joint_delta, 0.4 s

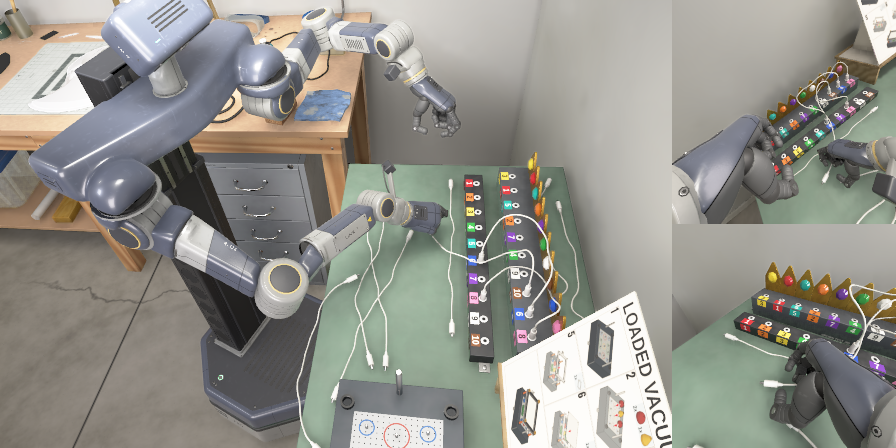R joints -13 68 -88 64 49 -39 72, 450 282 48, -23 44 -87, 89 45 -1, 17, tips 17 25 106, 17 70 108, 7 43 74, -10 40 66, -21 39 60. L joints 93 92 -73 110 92 -66 34, 440 352 260, 4 -25 -97, -99 -17 0, 17, tips 17 -25 106, 17 -69 107, 6 -44 74, -10 -40 66, -22 -39 60. Torso joints 553. Base. Camera 792 -530 1032, -41 53 -74, 85 51 -11

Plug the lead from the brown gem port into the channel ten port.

R444473500411489555496501t500500501i499501499m500500499r500500500l500500500 L500499498501498501501501t500500500i500499500m499500500r500500499l500500500 T501
